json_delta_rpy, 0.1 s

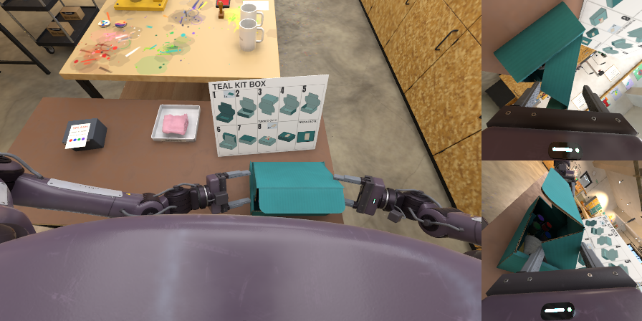R 336 -292 134, 29 93 -25, 59 3 81, 70. L 320 -5 149, 34 -90 -28, 72 6 69, 85. Base. Camera 117 2 740, 45 2 -89, 5 -100 0

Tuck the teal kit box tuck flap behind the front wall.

{"right": {"grip": 0.57}, "left": {"position": {"x": 0.5, "y": 1.0, "z": 3.7}, "rotation": {"roll": -0.8, "pitch": 3.8, "yaw": -0.3}, "grip": 0.78}}
